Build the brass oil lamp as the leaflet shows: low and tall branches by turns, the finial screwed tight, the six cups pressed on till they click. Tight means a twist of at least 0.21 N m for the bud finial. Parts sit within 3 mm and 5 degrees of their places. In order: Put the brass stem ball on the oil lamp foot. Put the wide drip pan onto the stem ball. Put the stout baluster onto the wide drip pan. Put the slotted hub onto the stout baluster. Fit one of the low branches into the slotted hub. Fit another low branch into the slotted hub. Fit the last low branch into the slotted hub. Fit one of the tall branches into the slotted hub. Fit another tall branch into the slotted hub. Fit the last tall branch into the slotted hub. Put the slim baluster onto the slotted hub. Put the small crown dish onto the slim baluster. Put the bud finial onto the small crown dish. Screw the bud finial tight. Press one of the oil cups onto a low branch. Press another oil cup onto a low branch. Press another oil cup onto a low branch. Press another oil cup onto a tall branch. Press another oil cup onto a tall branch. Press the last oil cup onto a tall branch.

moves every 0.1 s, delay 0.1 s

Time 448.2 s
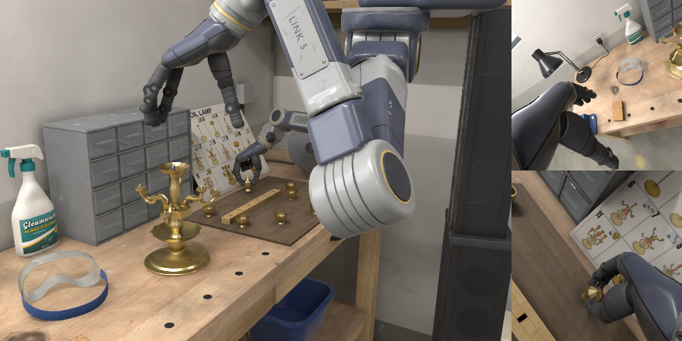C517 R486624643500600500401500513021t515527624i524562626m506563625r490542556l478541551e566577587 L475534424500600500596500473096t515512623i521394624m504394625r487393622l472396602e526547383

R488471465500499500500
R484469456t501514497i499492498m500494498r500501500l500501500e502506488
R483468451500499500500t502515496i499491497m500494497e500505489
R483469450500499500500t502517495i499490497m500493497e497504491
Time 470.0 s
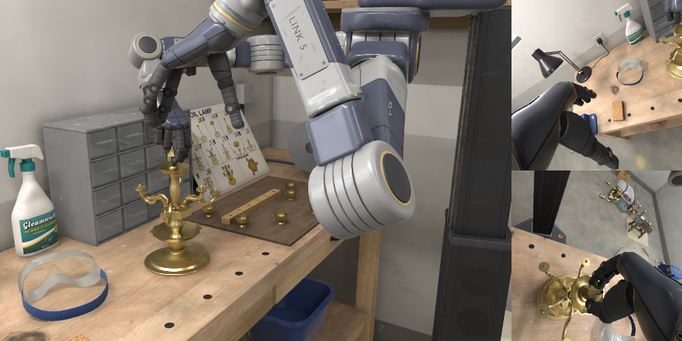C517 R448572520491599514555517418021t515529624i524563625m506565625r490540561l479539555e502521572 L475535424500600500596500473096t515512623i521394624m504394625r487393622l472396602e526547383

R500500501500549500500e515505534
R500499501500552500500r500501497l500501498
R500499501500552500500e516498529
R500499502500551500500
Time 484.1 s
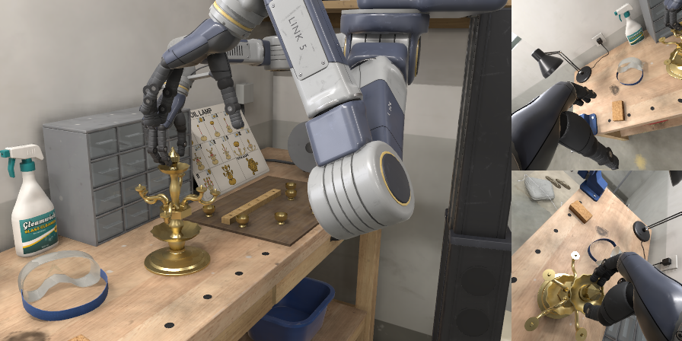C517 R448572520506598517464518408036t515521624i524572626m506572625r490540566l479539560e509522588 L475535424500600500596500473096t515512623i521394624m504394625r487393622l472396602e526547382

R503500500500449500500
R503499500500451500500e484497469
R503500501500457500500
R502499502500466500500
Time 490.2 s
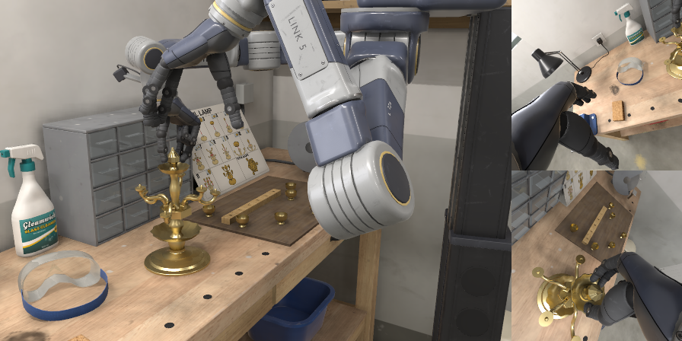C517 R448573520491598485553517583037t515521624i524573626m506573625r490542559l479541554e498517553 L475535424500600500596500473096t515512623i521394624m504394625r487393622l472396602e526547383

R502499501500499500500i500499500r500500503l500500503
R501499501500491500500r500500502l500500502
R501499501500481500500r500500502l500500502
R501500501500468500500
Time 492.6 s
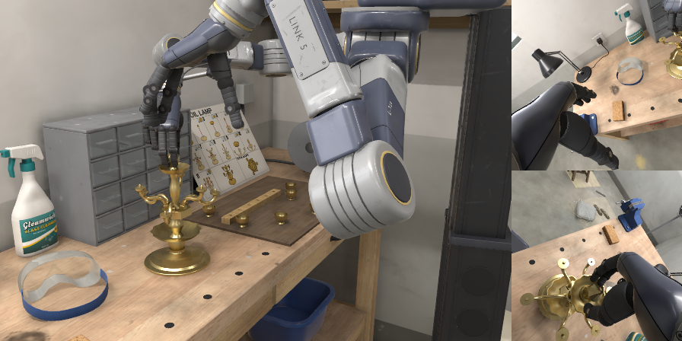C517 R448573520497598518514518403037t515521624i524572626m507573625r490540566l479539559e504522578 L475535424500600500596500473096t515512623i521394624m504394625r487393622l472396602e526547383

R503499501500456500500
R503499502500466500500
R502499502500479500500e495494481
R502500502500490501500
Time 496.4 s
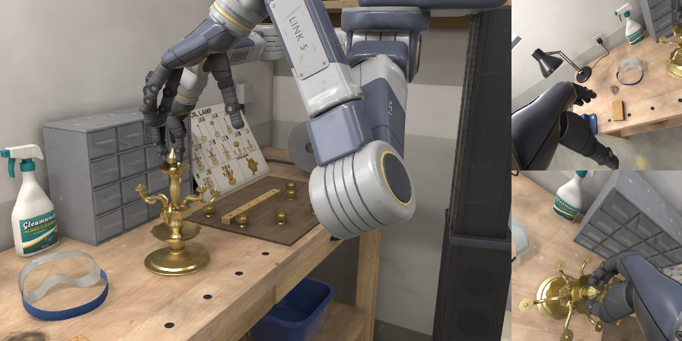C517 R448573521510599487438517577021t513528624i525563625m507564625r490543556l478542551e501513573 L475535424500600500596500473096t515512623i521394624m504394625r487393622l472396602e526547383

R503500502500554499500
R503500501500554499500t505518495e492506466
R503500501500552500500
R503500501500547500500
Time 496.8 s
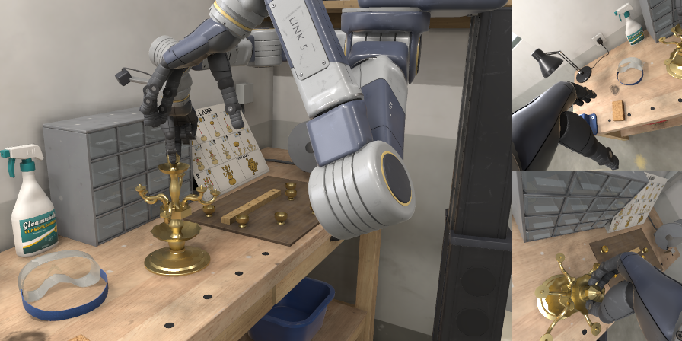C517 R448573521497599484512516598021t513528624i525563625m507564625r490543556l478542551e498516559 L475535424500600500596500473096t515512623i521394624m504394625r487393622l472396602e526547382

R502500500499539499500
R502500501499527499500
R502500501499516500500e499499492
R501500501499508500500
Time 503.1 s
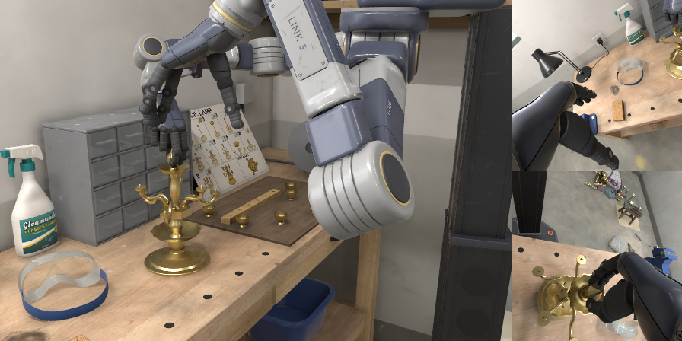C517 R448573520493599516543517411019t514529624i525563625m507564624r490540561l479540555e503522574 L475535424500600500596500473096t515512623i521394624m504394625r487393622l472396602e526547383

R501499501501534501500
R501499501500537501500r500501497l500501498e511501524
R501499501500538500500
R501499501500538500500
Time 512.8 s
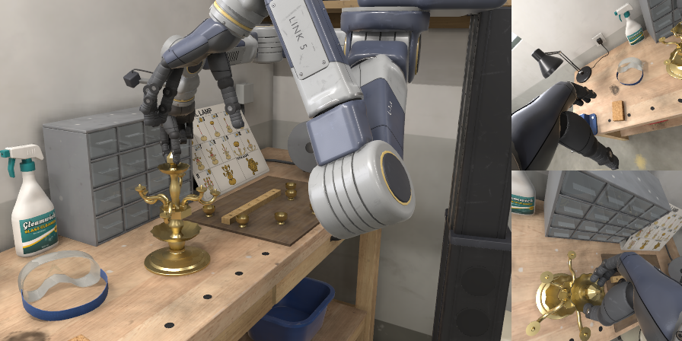C517 R448573520507598484461517590036t515521625i524572626m507572625r490540566l479539559e500513568 L475535424500600500596500473096t515512623i521394624m504394625r487393622l472396602e526547383

hold
hold
R502500501t500504500i500494500m500496500
Rt500505500m500495500
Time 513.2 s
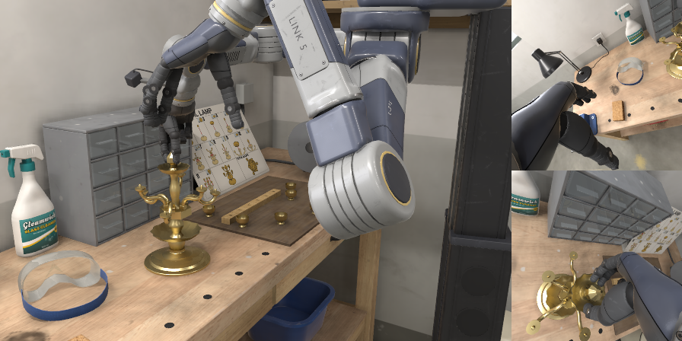C517 R448573520507599485460517590035t515521625i524571626m507572625r490540566l479539559e500513568 L475535424500600500596500473096t515512623i521394624m504394625r487393622l472396602e526547383

Rt500505500i500493500
Rt500505500i500493500m500495500
Rt500505500i500498499m500495500
Rt500505500i500499499m500495500
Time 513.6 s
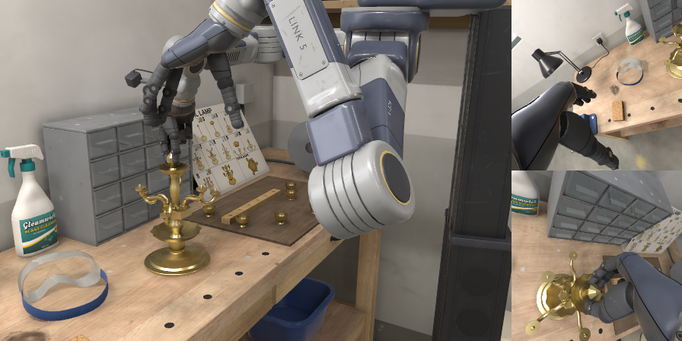C517 R448573521507599485460517590024t515527625i524565626m507566625r490540566l479539559e500513568 L475535424500600500596500473096t515512623i521394624m504394625r487393622l472396602e526547383

R502499500t501507498i499493498m500498499
Rt502519493i498486496m499492496r500500498l500501498
R502499500500501500500t503526490i498483495m499488494r500500497l501500497
R502499501500507500500
R502499501499513500500i497484495r500500497l501501498
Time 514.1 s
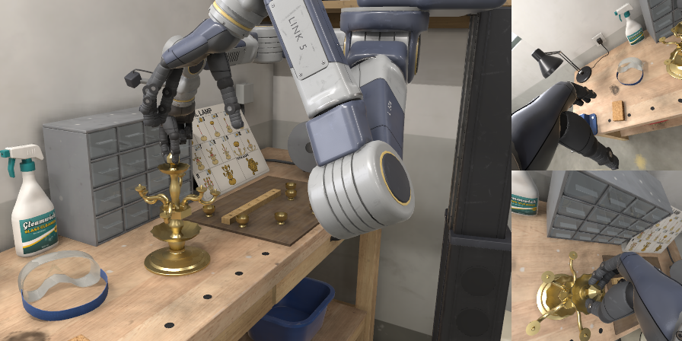C517 R448574520506599485464517592020t515529624i525563625m506564624r490540563l479539557e500514567 L475535424500600500596500473096t515512623i521394624m504394625r487393622l472396602e526547383

R502499501499519500500r500500497l501500498
R502499501500523500500l500500498e497501486
R503499501500519500500t507528489i497484494m500487495r500500497l500500498
R503499500500512499500t510532487i496483494m499486494l500500498
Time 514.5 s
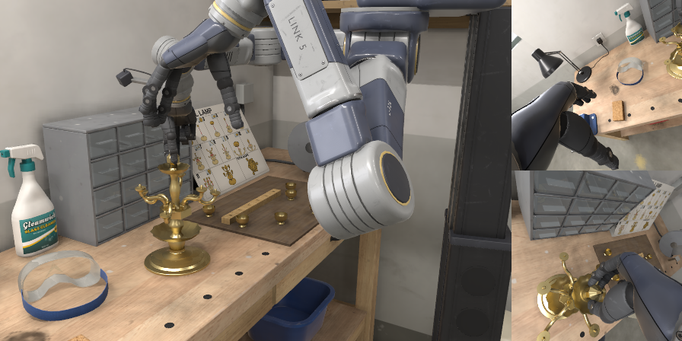C517 R448574520501599483491517598019t509529624i525562625m506565624r490540560l479539554e499515563 L475535424500600500596500473096t515512623i521394624m504394625r487393622l472396602e526547383

R503499500500506499500t512535485i496481493m499484493r500501497l500501498
Rm499483493l500501498
Rt514534485
Rr499501498l500501499
R503499501499501500500
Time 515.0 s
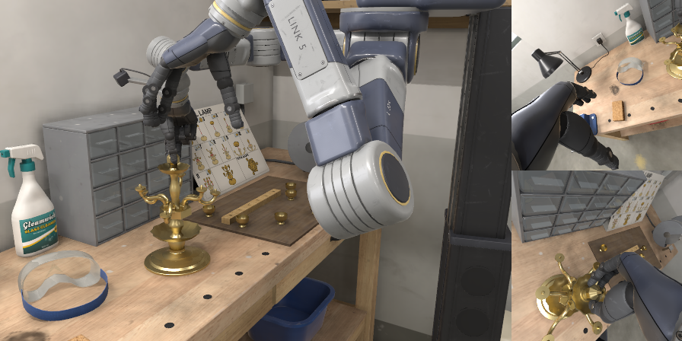C517 R448574520501599484496516599018t509530623i526561626m507565624r490541557l479541552e498515561 L475535424500600500596500473096t515512623i521394624m504394625r487393622l472396602e526547383

R503499501499504500500t515534485r499501499l500501499
R503499501499508500500
R503499501499509500500t516535484i495481492r500502499
R503499501500507500500
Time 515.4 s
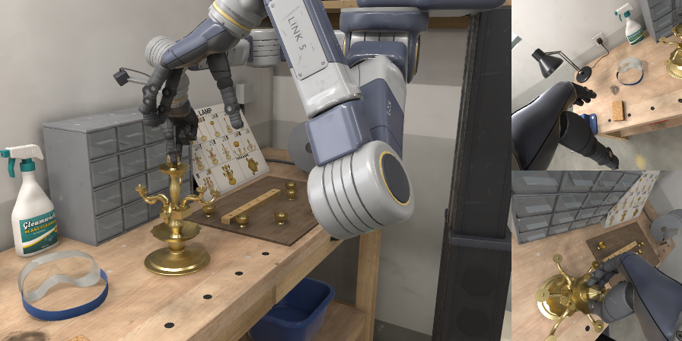C517 R448574520499599483505517598018t509530623i526561626m507565624r490542556l478542551e498515560 L475535424500600500596500473096t515512623i521394624m504394625r487393622l472396602e526547383

R503499500500504499500
Rt518535484
hold
R503499501499501500500t519535484i495480492
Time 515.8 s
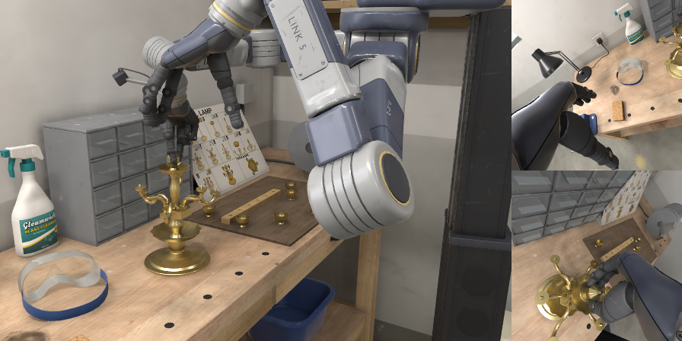C517 R448574520499599484508516598018t509530623i526561625m507565624r490543556l478542551e498516559 L475535424500600500596500473096t515512623i521394624m504394625r487393622l472396602e526547383

hold
Rt520535483
Rt515528490i494484494m499487495
Rt505510498i497495499m499496499
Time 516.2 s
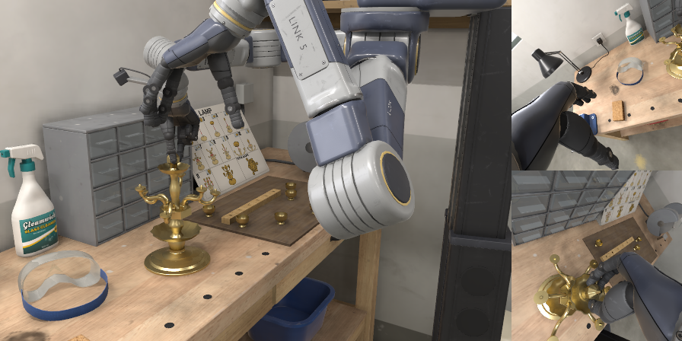C517 R448573520499599483508517598017t510530624i527561626m507564624r490543556l478542551e498516560 L475535424500600500596500473096t515512623i521394624m504394625r487393622l472396602e526547383

R501499501t499499500i499500500m500501500
Rt500498500i500502500m500502500
Rt501497500i500503500m501504500
Rt501497500i500504500m500504500
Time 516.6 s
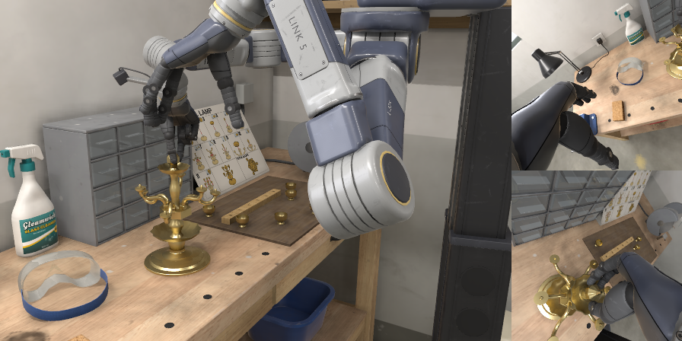C517 R448573521499599483508517598023t509527624i527564626m507566625r490543556l478542551e498516560 L475535424500600500596500473096t515512623i521394624m504394625r487393622l472396602e526547383

Rt503492500i499511499m500510500r500498504l500498504
Rt504494500i498509499m500506500l500499503
Rt504496500i497506499m500502500r500498507l501498506
Rt503500500i498500500r500500504
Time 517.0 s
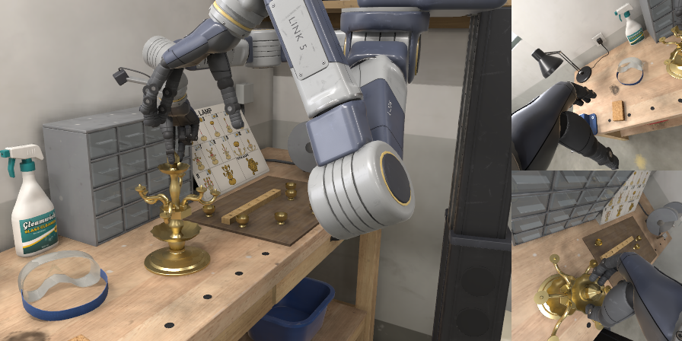C517 R448573520499599483509517598038t513520624i525573625m507574625r490541560l478540554e498516560 L475535424500600500596500473096t515512623i521394624m504394625r487393622l472396602e526547383

Rr500500503l500500503
Rr500500502l500500502
Rr500500502l500500502
Rr500500502
hold
Rr500499501
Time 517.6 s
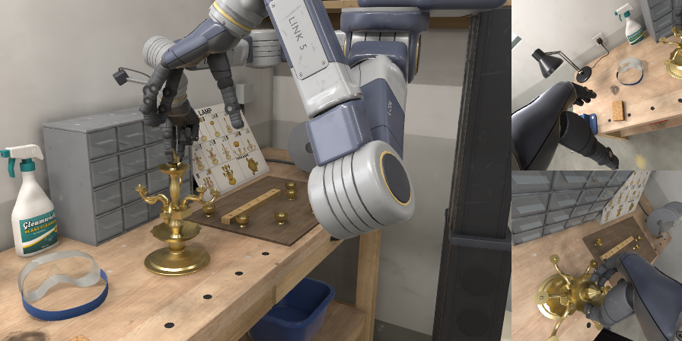C517 R448573520499599483509517598036t514521624i524572625m507572625r490541565l478539559e498516560 L475535424500600500596500473096t515512623i521394624m504394625r487393622l472396602e526547383

Rt501500501m500500501r500499501
R502499501500499500500
R502499501500494500500
R501500501500487500500
R501500501500478500500e502494511
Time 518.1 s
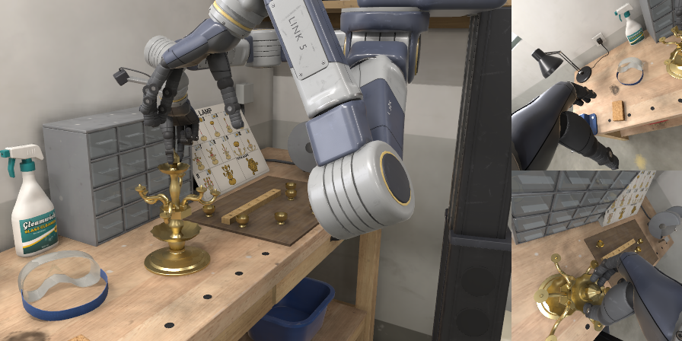C517 R448573520501599483499517599036t515521625i524572625m507572626r490540566l478539559e498516561 L475535424500600500596500473096t515512623i521394624m504394625r487393622l472396602e526547383

R501499501499472500500
R501499501499471500500
R501499502500474501500
R501499501500481501500
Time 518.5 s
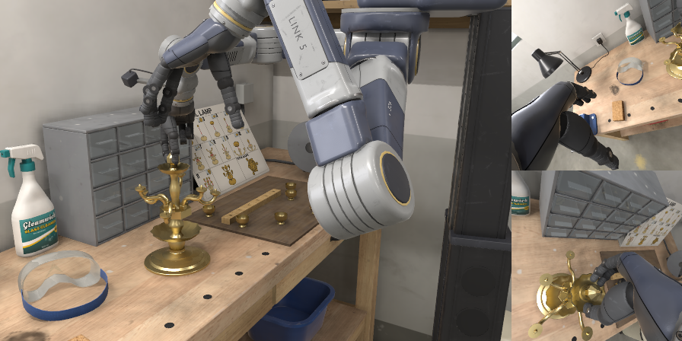C517 R448573521508598484459517590036t515521625i524572625m507572626r490540566l478539559e500514569 L475535424500600500596500473096t515512623i521394624m504394625r487393622l472396602e526547382

R501499501500489500500
R502500500499495500500
hold
R502499501500500500500
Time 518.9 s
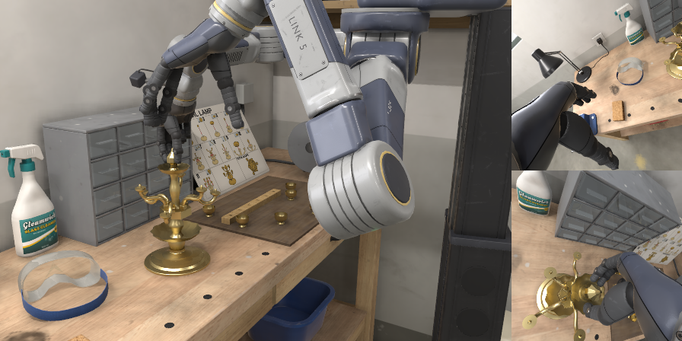C517 R448574521509598485450518585036t515521625i524572625m507572626r490540566l478539559e501514571 L475535424500600500596500473096t515512623i521394624m504394625r487393622l472396602e526547382

R501499501e499496498
hold
hold
hold
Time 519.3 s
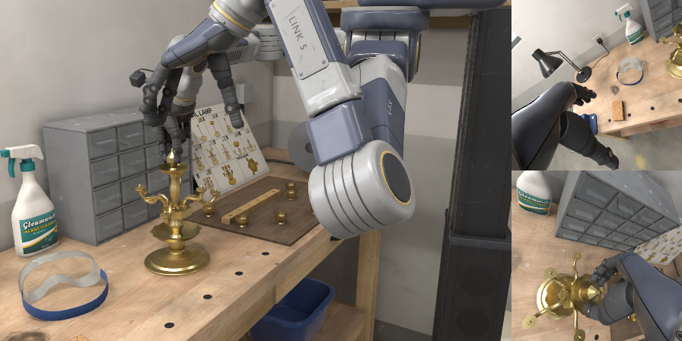C517 R448573521509598485450518585036t515521625i524572625m507572626r490540566l478539559e501512570 L475535424500600500596500473096t515512623i521394624m504394625r487393622l472396602e526547383

hold
Rt500506500i500495500m500494500
hold
Rt500506500i500495500m500494500
Rt500506500i500495500m500494500
Rt500501499i500495500m500494499
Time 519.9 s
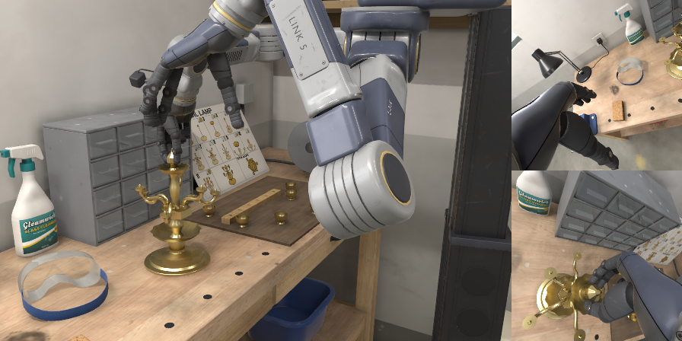C517 R448573521509598485450518585025t515526625i524567625m507566626r490540566l478539559e501513570 L475535424500600500596500473096t515512623i521394624m504394625r487393622l472396602e526547383

Ri500495500m500499499
Rt500509498i499497499m499496498
Rt502524493i498492497m499490496r500500498l501500498
Rt504535487i497487495m499485494r500500497
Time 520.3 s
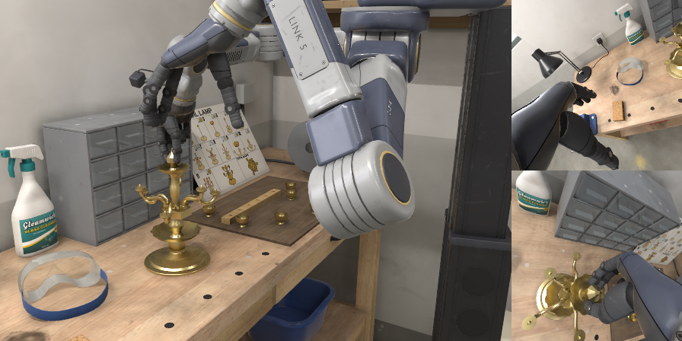C517 R448574521509598485450518585022t515527625i524564625m506564625r490540566l478539559e501513570 L475535424500600500596500473096t515512623i521394624m504394625r487393622l472396602e526547383

Rt503528490i498489496m500488495l501500497
R502499501500503500500i498488496r500500497
R502499502500509500500t504530488i498486495m499486494r500500497l500500498
R502499502500516500500t504533486i498484494m499484493l500500498
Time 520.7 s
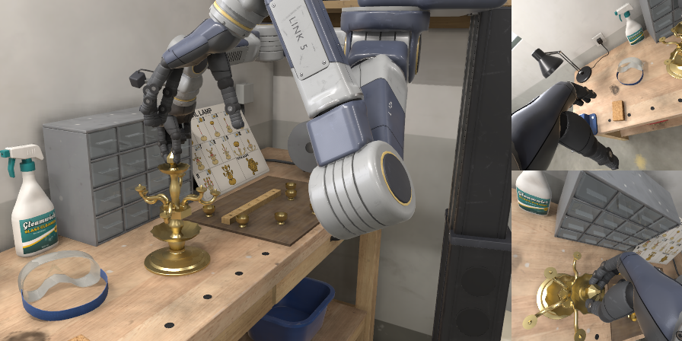C517 R448574521509598485453517586020t514529624i524564625m507564625r490540562l479539556e500513569 L475535424500600500596500473096t515512623i521394624m504394625r487393622l472396602e526547383

R502499502500523500500t506536484i498483494m499483492r500500497l500501498
R503499502500522500500l500501498
R503499502500516500500t509536484m499482492r500501497l500501498
R503499502500509500500t511536484l500501498
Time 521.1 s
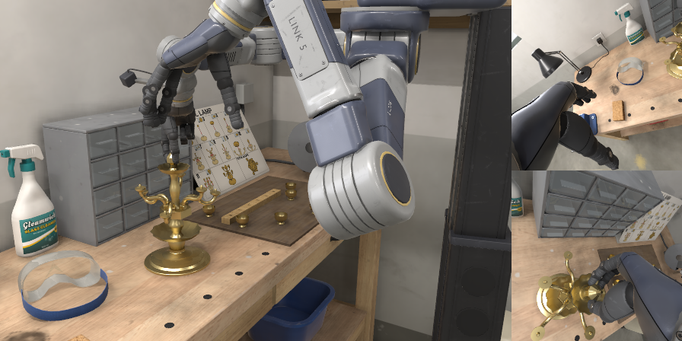C517 R448574520504599483479517596018t510530624i526562625m506564625r490540559l479540553e499515564 L475535424500600500596500473096t515512623i521394624m504394625r487393622l472396602e526547383

hold
Rt513536484r500501499l500501499
R503499502499501500500
hold
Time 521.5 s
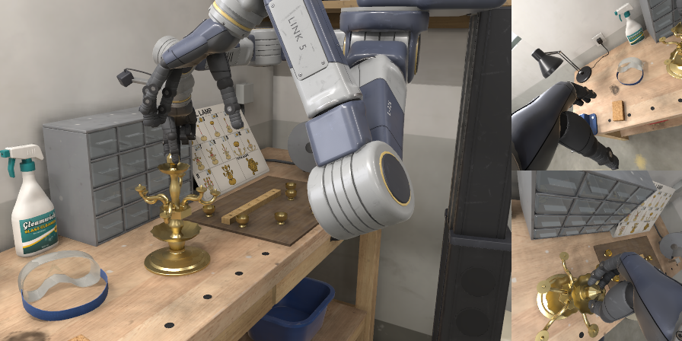C517 R448574520503599483484517597018t510530624i526562625m505564625r490541557l478542552e499515564 L475535424500600500596500473096t515512623i521394624m504394625r487393622l472396602e526547383

Rt514536484i495485494r499501499l500500499
R502499502500502499500e500497498
R502499502500506499500e500497496
R502499502500509500500t515536483i496484494r500501499
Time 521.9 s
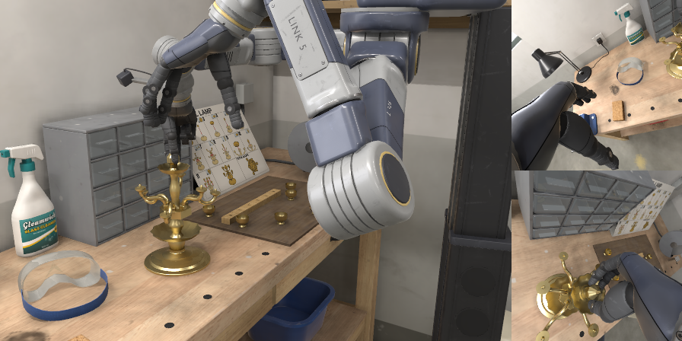C517 R448573521502598483488517598018t510530624i524563625m505563625r490542556l478542551e499514563 L475535424500600500596500473096t515512623i521394624m504394625r487393622l472396602e526547383

R502499502500509500500
R502499501499506500500
Rt516537483i497483493m500485493
hold
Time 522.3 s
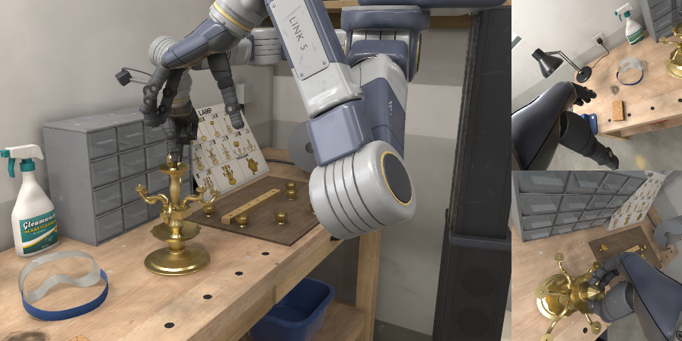C517 R448573521501598483496517598018t510530624i525563625m505562625r490543556l478542551e499515562 L475535424500600500596500473096t515512623i521394624m504394625r487393622l472396602e526547383

hold
Rt517537483i496482493
Rt510519494i497491497m500492497
Rt499500500i499500500m500499500
Rt500498500i500501500m500502500
R501500501t500498500i500503500m500503500
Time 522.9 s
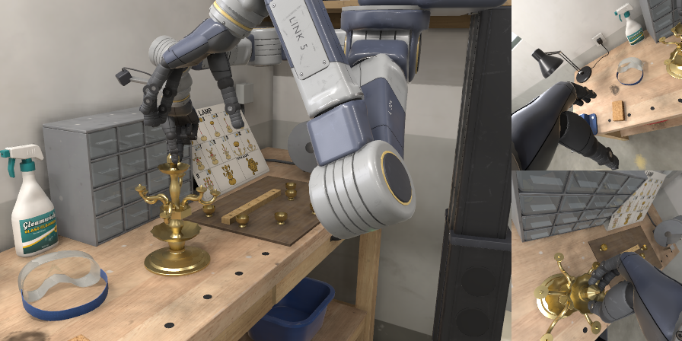C517 R448573521501598482496518598021t509527624i525564625m505563625r490543556l478542551e499515562 L475535424500600500596500473096t515512623i521394624m504394625r487393622l472396602e526547383

Rt501497500i500504500m500504500
Rt503492500i500508500m500508500r500499502l500499501
Rt505492500m501507500r500497503l501498505
R502499501t504496500i499504500r500498506l500499504
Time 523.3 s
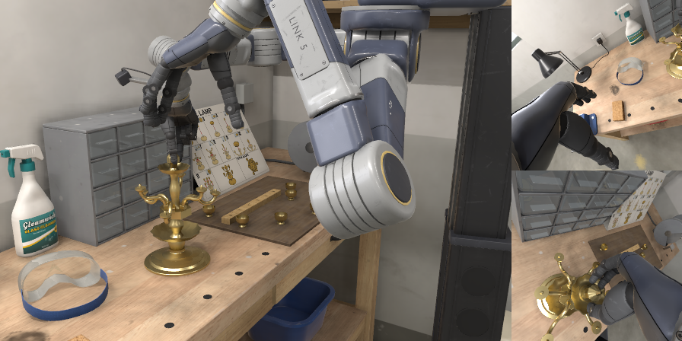C517 R448574521501598482497518598035t511521624i525571625m505570625r490542557l478541552e499515562 L475535424500600500596500473096t515512623i521394624m504394625r487393622l472396602e526547383

Rt503500500r500499504l501498504
Rr500500503l501499504
Rr500500502l501499504
Rt501501500r500500502l500501503
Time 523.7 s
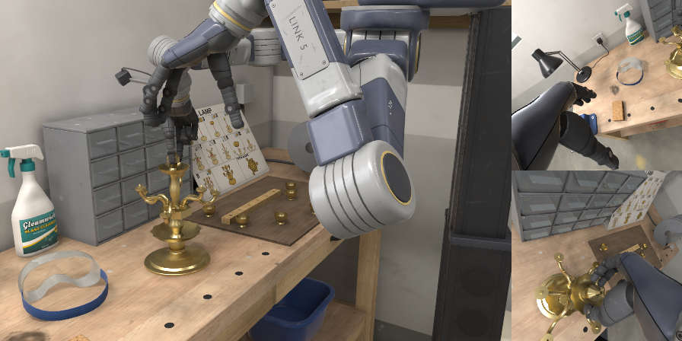C517 R448573521501598482497518598036t514521624i524572625m506572625r490540562l479539557e499515562 L475535424500600500596500473096t515512623i521394624m504394625r487393622l472396602e526547383

Rr500500502l500500502
Rr500500502
Rr500500502
Rt500505500i500497500m500496500r500500502
hold
Ri500497500
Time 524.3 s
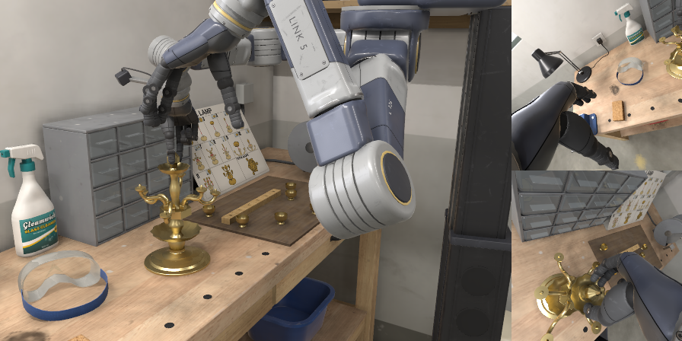C517 R448573521501598482497518598032t515523624i524571625m506570625r490540565l478539559e499515562 L475535424500600500596500473096t515512623i521394624m504394625r487393622l472396602e526547383

Rt500504500i500497500m500496500
Rt500504500i500497500m500496500
Rt500499500i500497500m500496500
Ri500497501m500496501
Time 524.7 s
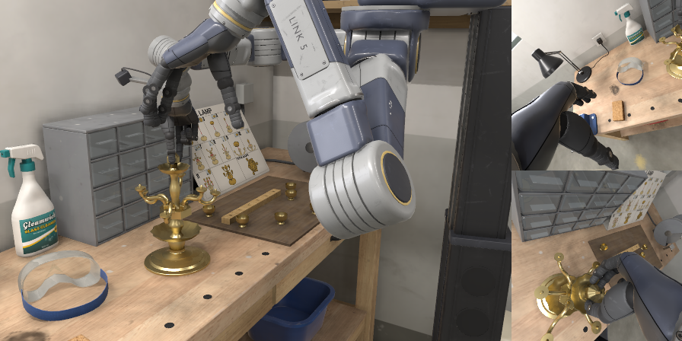C517 R448573521501598482497518598025t515527625i524567625m506565625r490540566l478539559e499515562 L475535424500600500596500473096t515512623i521394624m504394625r487393622l472396602e526547383

Ri500497501m500501500
Ri500496500
Ri500494500
Rt501508499i499495499m500496499
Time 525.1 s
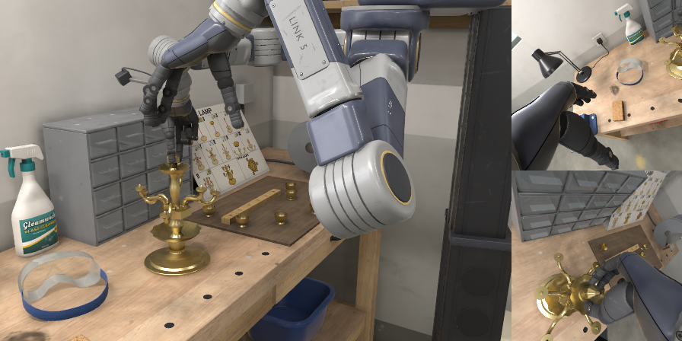C517 R448573521501598482497518598026t515524624i524564626m506566625r490540566l478539559e499515562 L475535424500600500596500473096t515512623i521394624m504394625r487393622l472396602e526547383

Rt502521494i498489496m500489496r500500498l501501498
R502499500500502500500t502522494r500500497
R502499500500505500500t502521494i498488496m500491497l501500497
R502499501500510500500t503525492i498486495m500489496r500500497l501500497
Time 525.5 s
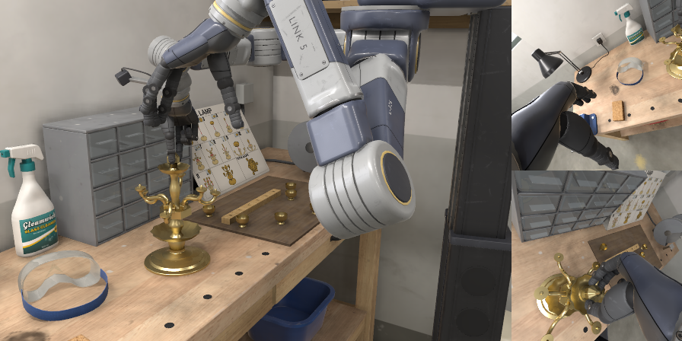C517 R448574521500598482499518598021t515527624i524563625m506563624r490540564l479540558e499515562 L475535424500600500596500473096t515512623i521394624m504394625r487393622l472396602e526547383

R502499501500516500500t504528489i497484494m499487494r500500497
R502499501500521500500m499487494l500500498
R503499500500524500500t507532487i497483494m499485493r500500497l500500498
R503499501500523500500t509535485i497481493m500483492l500500498
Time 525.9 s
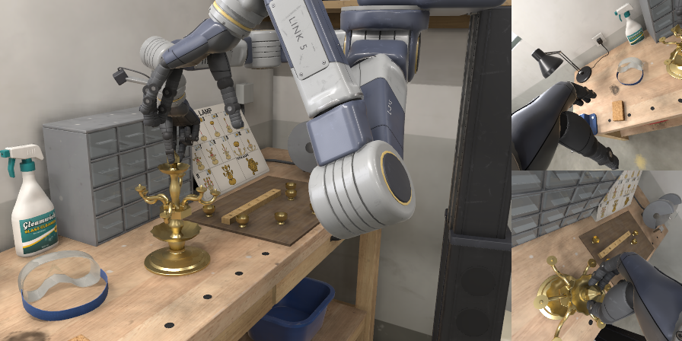C517 R448574521496598483524517595019t510528623i524562625m506563624r490540561l479539555e498517557 L475535424500600500596500473096t515512623i521394624m504394625r487393622l472396602e526547383

R504499500500519500500t512539482i496480492m499480491r500501497l500501498e499500490
R503499500500514500500t514539482l500501498
R503499500500508500500t516539481i495482492m499480490
R504499500499504500500t518538482m501481491r500501498l500501499
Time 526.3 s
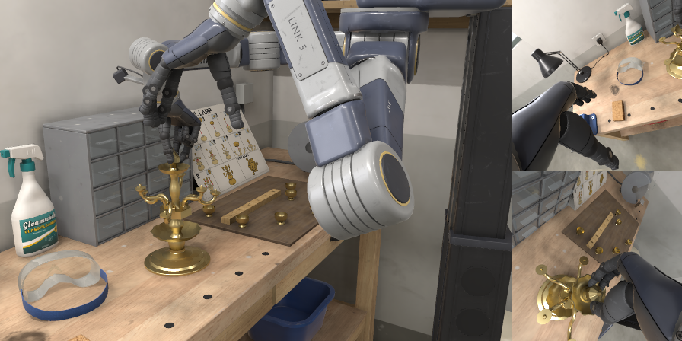C517 R447574521492599486547517587017t505530623i524560625m503563624r490541558l479540552e498517554 L475535424500600500596500473096t515512623i521394624m504394625r487393622l472396602e526547382

hold
Rt519539481i497480491r499501499l500501499
hold
Rt518539481i496479491m502485493r499502499
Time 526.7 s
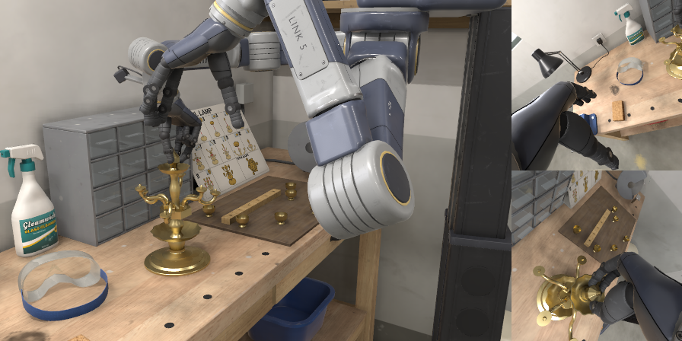C517 R448574521492599485549517586016t509530623i526562625m503559623r490542556l478541551e498517554 L475535424500600500596500473096t515512623i521394624m504394625r487393622l472396602e526547382

Rt516538481i493478490m502487494
Ri492476489m502489494
hold
hold
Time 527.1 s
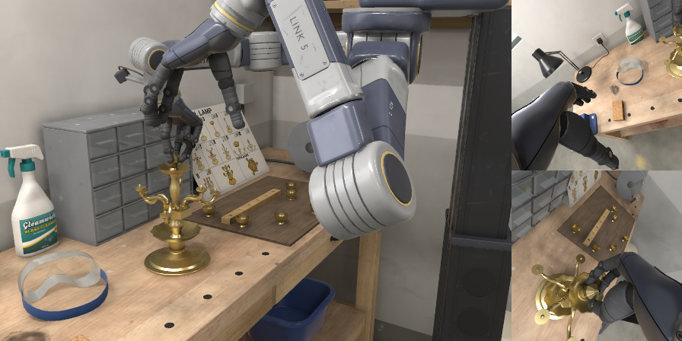C517 R449574520492599485549517586013t512531623i532561625m505557623r489543556l478542551e498518554 L475535424500600500596500473096t515512623i521394624m504394625r487393622l472396602e526547382

Rt514537481i487476489
hold
R501500501500500500500t515538480i488474487
Ri495473488
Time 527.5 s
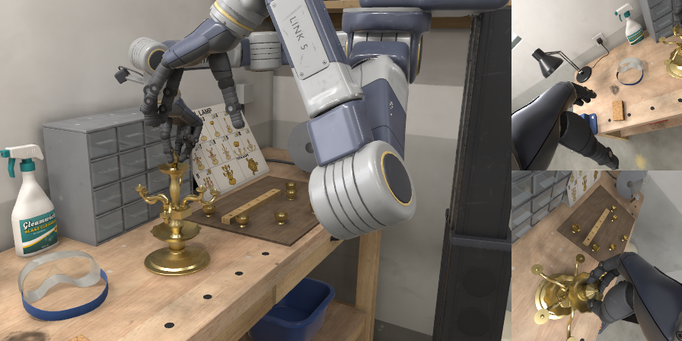C517 R449574520492599485549517586016t512530623i523565626m505557622r489543556l478542551e498518554 L475535424500600500596500473096t515512623i521394624m504394625r487393622l472396602e526547383

hold
Rt515538480m500491495
R501499501500500500500
Rt513537481m500493497
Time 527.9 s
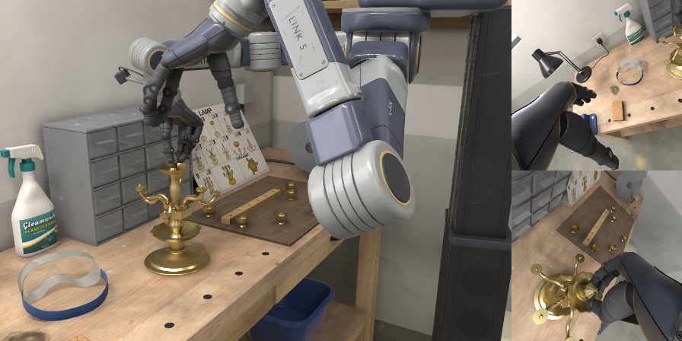C517 R450574519493599485548516586014t515531623i521566626m506555621r489543556l478542551e498518553 L475535424500600500596500473096t515512623i521394624m504394625r487393622l472396602e526547383

Rm500497499
Ri499470487m500501501
hold
Rt506520493i500484495
Rt499500500i499500500m500499500
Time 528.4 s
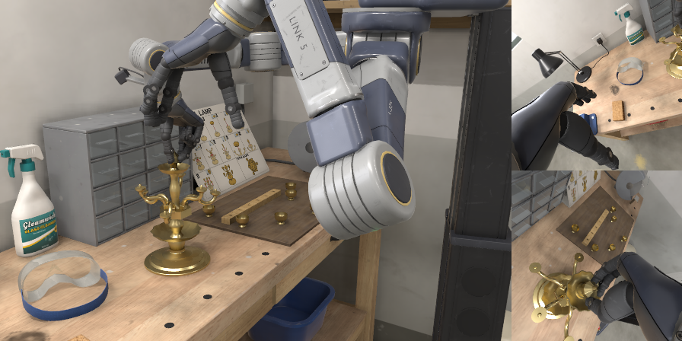C517 R450574519493599486548516586013t516531623i521566626m505551620r489543556l478542551e498518553 L475535424500600500596500473096t515512623i521394624m504394625r487393622l472396602e526547383

Rt500499500i499501500m500501500
Rt500498500i499502500m500503500
Rt501497499i499503499m500504500
R500500503t501493500i500507500m500513503r500499502l500499501
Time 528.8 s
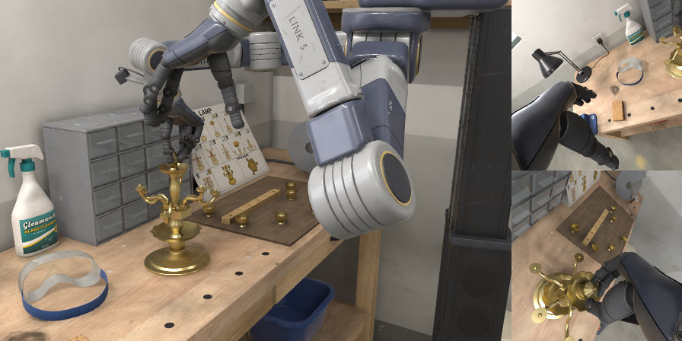C517 R450573519493599485549516586018t516528623i521569626m505553619r489543556l478542551e498518553 L475535424500600500596500473096t515512623i521394624m504394625r487393622l472396602e526547383

Rt500492501i502507500m501520505r501496503l501497503
Rt499494501i503503500m501523505r500499505l500499504
Rt499498501i502498500m501512503r500499504l501499503
Ri501497499m500502501r500500507l500501504
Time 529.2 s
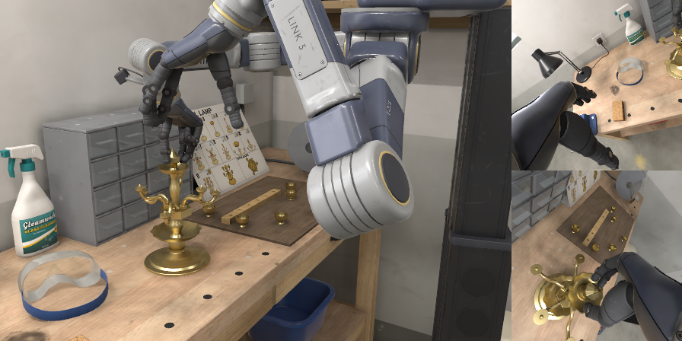C517 R449574520493599486549516586039t515521624i523574626m506575625r490541560l478540555e498518554 L475535424500600500596500473096t515512623i521394624m504394625r487393622l472396602e526547383

R501499501499496501500r500499505l501499504
R498498503499489501500r500500504l501499504
R497499505500477501500r500500502
R498499504500464501500
